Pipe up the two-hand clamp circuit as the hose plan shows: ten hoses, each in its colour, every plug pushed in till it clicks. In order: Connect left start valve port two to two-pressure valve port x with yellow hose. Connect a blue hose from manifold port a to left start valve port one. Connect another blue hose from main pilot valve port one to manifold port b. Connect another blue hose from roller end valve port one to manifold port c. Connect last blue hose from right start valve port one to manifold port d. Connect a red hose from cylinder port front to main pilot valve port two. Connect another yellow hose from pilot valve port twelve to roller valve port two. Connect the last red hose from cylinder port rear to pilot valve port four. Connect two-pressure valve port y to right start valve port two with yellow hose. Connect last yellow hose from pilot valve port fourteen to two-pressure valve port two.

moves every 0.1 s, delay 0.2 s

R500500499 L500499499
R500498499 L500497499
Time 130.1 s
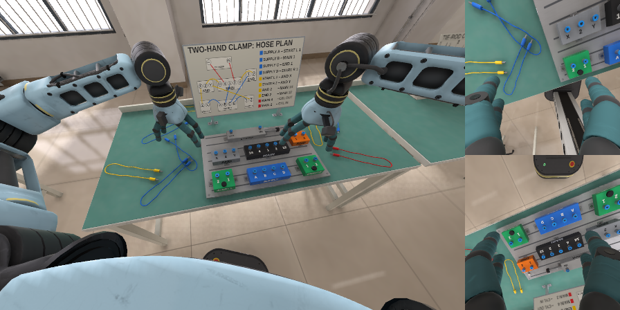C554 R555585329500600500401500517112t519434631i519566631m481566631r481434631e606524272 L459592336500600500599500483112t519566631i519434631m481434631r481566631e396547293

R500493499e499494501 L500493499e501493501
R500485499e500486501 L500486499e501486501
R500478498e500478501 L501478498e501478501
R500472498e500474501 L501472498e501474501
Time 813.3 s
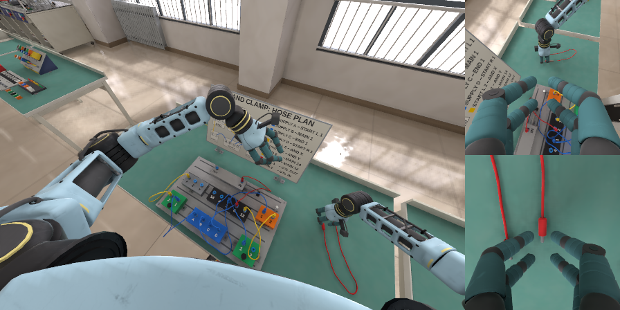C554 R607688298499600499401500515022t519481631i519519631m481519631r481481631e617589236 L532593319569571483475500403014t518515631i519485631m481485631r481515631e425578306

R498507499
Rt500506500i500495500m500494500r500505500
Rt500506500i500495500m500494500r500505500
Rt500506500i500495500m500494500r500505500
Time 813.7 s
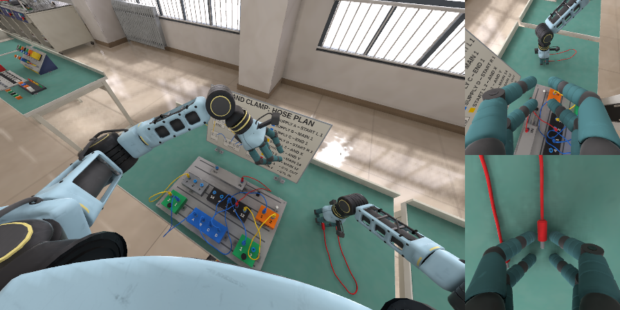C554 R608690298500600500401500515012t519486631i519515631m481515631r481485631e616590237 L532593319569571483475500403014t518515631i519485631m481485631r481515631e425578306

Rt500501500i500497500m500494500r500505500
Ri500499500m500494500r500505500
Rm500494500r500505500
R500503498500500500500r500505500
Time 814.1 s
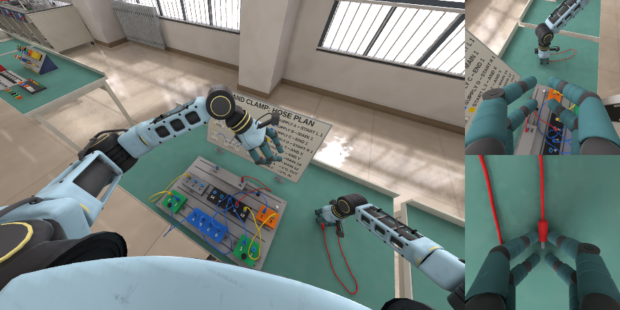C554 R608690298500600500401500516009t519488632i519514632m481509631r481490631e616590237 L532593319569571483475500403014t518515631i519485631m481485631r481515631e425578306

Rt500506498i500492497m500495497r500506497
Rt500513494i500482491m500485491r500516491
Rt500519490i500472485m500475484r500524484
R499501499t500519490i500472484m500474483r500525484
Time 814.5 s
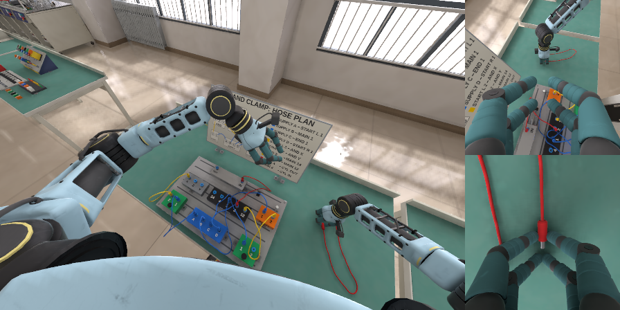C554 R608690298500600500401500515008t519488631i519513631m481506631r481493631e616590237 L532593319569571483475500403014t518515631i519485631m481485631r481515631e426578306

R499494499t500518491
R499484499500501500500
R497471499499504500500
R493462500498509501500
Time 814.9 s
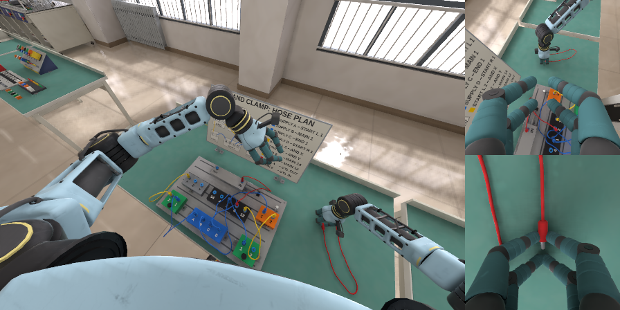C554 R607690298500600500401500516006t519490630i519512630m481505630r481495630e617589236 L532593319569571483475500403014t518515631i519485631m481485631r481515631e425578306

R485457503496520501500
R478455505494531502500
R472458507494539503500
R470463508495544504500
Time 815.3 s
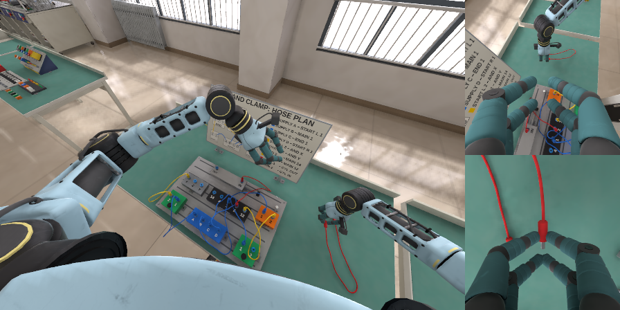C554 R604676299499600497405500531006t519490630i519512630m481505630r481495630e620584235 L532593319569571483475500403014t518515631i519485631m481485631r481515631e425578306

R469468509495546504500e499500507
R470470509496546505500 L500500499
R470472510496546507500 L503506498
R470473510496545509500 L509514496
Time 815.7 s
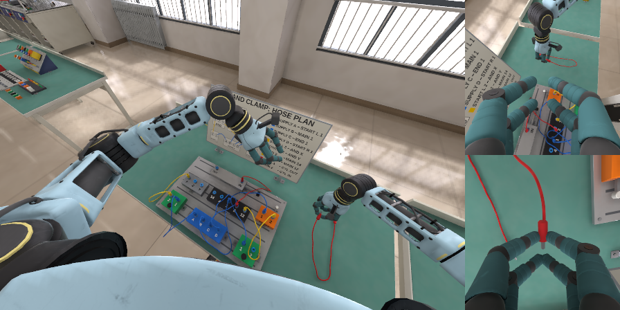C554 R592662302491599493441500580006t519490630i519512630m481505630r481495630e620584236 L532593319569571483475500403014t518515631i519485631m481485631r481515631e425578306

R469473511496543514500 L517526493
R469473510497541518500 L524536492
R472476509499536521500 L532546490
R475480507501529521500 L536552488
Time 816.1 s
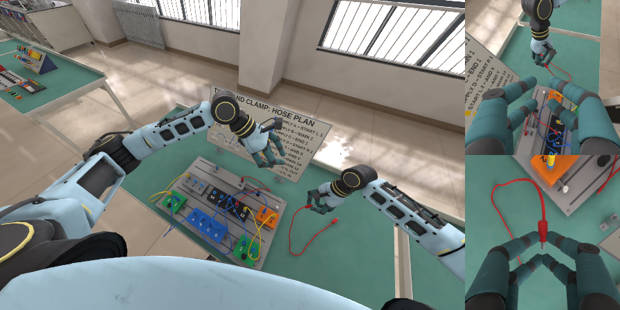C554 R582653305477597497485500599006t519490630i519512630m481505630r481495630e620584236 L537599318568571482475500403014t518515631i519485631m481485631r481515631e429581305

R481485505502521518500 L536552488
R486489503502515513500 L532547490e527515493
R492494501502509508500 L524536492
L516525494
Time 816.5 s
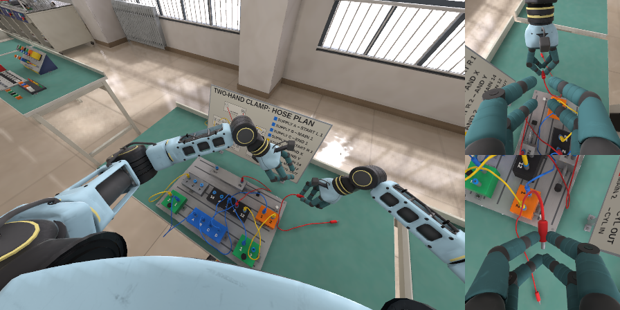C554 R573647308456589509520500598006t519490630i519512630m481505630r481495630e621584231 L549617315568571482475500403014t518515631i519485631m481485631r481515631e440588303

L507513496
R498499499 L502505498
hold
hold
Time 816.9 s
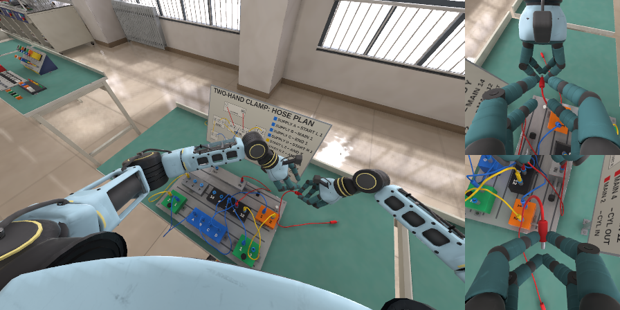C554 R572646309452587513525500597006t519490630i519512630m481505630r481495630e621583230 L555626313568571482475500403014t518515631i519485631m481485631r481515631e443590302

hold
L502505498
L506511497
L511517496
L513520495500500499500
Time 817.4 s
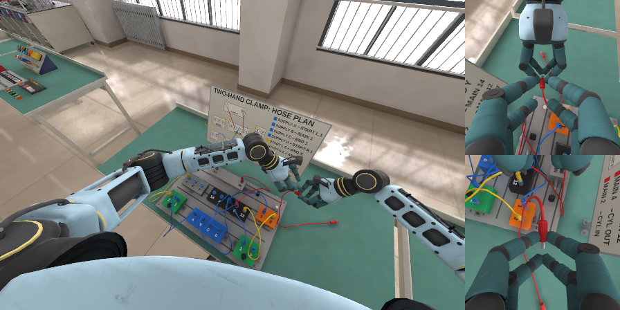C554 R572646309452587513525500597006t519490630i519512630m481505630r481495630e621583230 L556627313569571483475500403014t518515631i519485631m481485631r481515631e445591301

L513518495
L510515495
L507511496
L506509497500500500500
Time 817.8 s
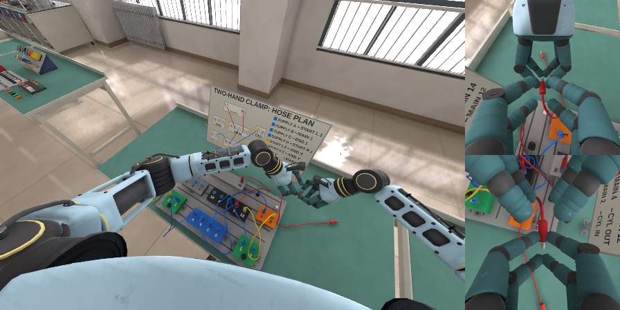C554 R572646309452587513525500597006t519490630i519512630m481505630r481495630e621583230 L561634312569570482475500403014t518515631i519485631m481485631r481515631e450593299

L503506498
hold
hold
Lt500496500i500505500m500504500r500495500
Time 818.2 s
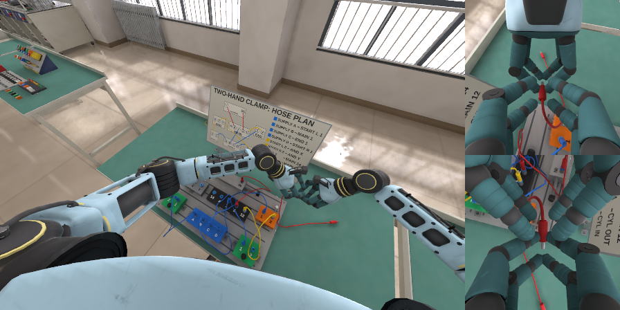C554 R572646309452587513525500597006t519490630i519512630m481505630r481495630e621583230 L563637311569570482475500403014t518515631i519485631m481485631r481515631e452594299

hold
Lt500495500i500505500m500504500r500495500
Lt500495500i500505500m500504500r500495500
Lt500495500i500505500m500504500r500495500
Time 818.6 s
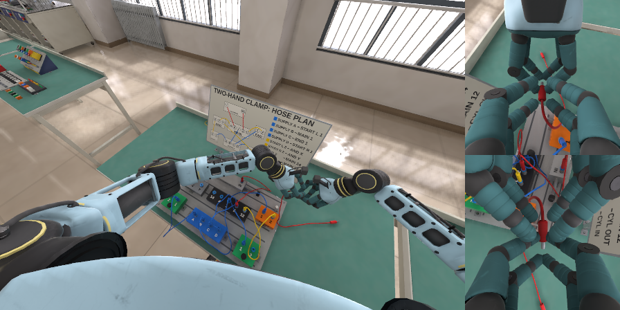C554 R572646309452587513525500597006t519490630i519512630m481505630r481495630e621583230 L563637311569570482475500403007t518512631i519488631m481488631r481511631e452594299

Lt500495500i500505500m500504500r500495500
Lt500495500i500505500m500505500r500494500
Lt500495500i500505500m500505500r500493499
Lt500494500i500506500m500507500r500498499
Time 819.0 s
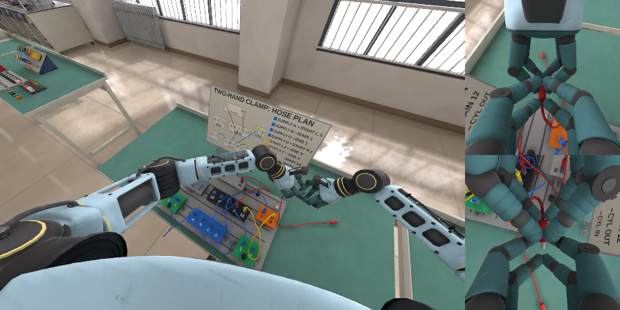C554 R572646309452587513525500597006t519490630i519512630m481505630r481495630e621583230 L563637311569570482475500403000t518506631i519493632m481490632r481508632e452594299

Lt500497499i500504498m500504498r500495498
Lt500492496i500513494m500513494r500486494
Lt500491496r500484494
hold
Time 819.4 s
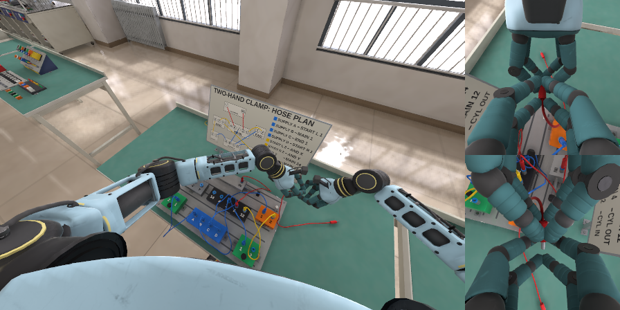C554 R572646309452587513525500597006t519490630i519512630m481505630r481495630e621583230 L563637311569570482475500403000t518505632i519493633m481491632r481509633e452594299

hold
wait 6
Rt500510496i500482492m500484492r500515492
Rt500502499i500497499m500497499r500503499
Rt500498500i500502500m500502500r500498500
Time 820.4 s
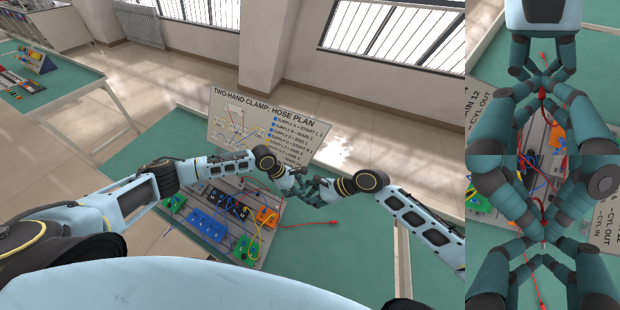C554 R572646309452587513525500597006t519490630i519512631m481505630r481495630e621583230 L563637311569570482475500403000t518504632i519493632m481491632r481508633e452594299

Rt500496500i500504500m500504500r500496500
Rt500492500i500507500m500511500r500490500
Rt500492500i500508500m500511500r500490500 Lt500492496i500514494m500514494r500485493
Rt500496500i500506500 Lt500491495i500515493m500515493r500483492
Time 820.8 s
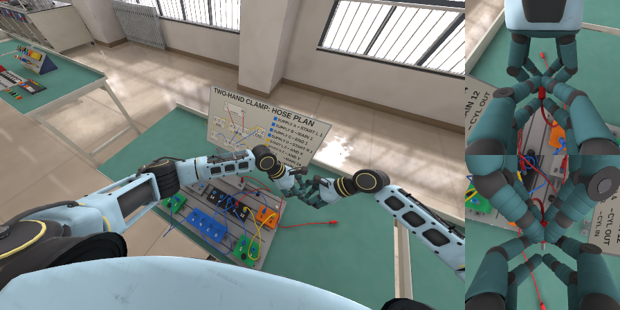C554 R572646309452587513525500597014t519485630i519516631m481509631r481490630e621583230 L563637311569570482475500403000t518504632i519493632m481491632r481508633e452594299

Ri500501500m500505500r500495500 Lt500490495i500516493m500517493r500482492
R502497498i500498500 Lt500489495i500518492m500518492r500481491
R508493497t500500501i500498500 Lt500489495i500519491m500519491r500480490
R518492494500499498500 Lt500488494i500520490m500520490r500478489
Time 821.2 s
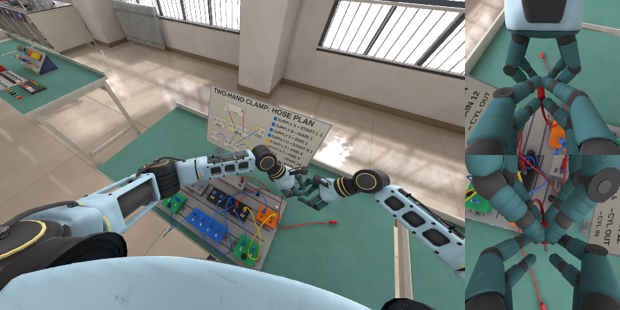C554 R572645309452587513525500597023t519481630i519520631m481518631r481482631e621583230 L563637311569570482475500403000t518504632i519493633m481491633r481508633e452594299

R530498491499496495500 Lt500487493i500521489m500522489r500477488
R542510489497492490500 Lt500486493i500522488m500523488r500476487
R551525488497489486500 Lt500485492i500523487m500524487r500475486
R556537487497487482500 Li500524486m500525487r500474485
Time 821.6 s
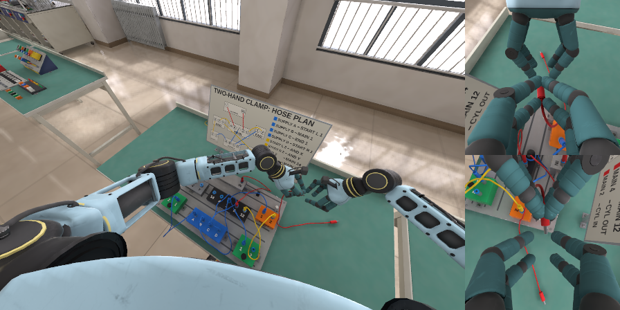C554 R585646306458590508519500598022t519481631i519519631m481519631r481481631e624579228 L563637311569570482475500403000t518504632i519493633m481491633r481508633e452594299

R558544485497485480500 Lt500484491i500526485m500526485r500473484
R559546485498485479500 Lt500483490i500527484m500527484r500471483
R558545485499485479500 Li500528483m500528484r500470482
R555544485500486480500 Lt500482490i500529482m500529483r500469481
